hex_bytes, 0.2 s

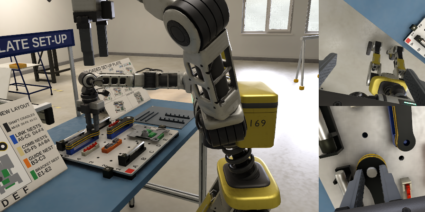R -299 462 1141, 0 100 0, 89 0 -46, 26. L -143 90 649, 0 100 0, 6 0 100, 110. Base. Camera 1403, -1 31 95, 100 4 0

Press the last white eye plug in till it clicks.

8017FF7B3800800800B8B800800800800800800000800800800
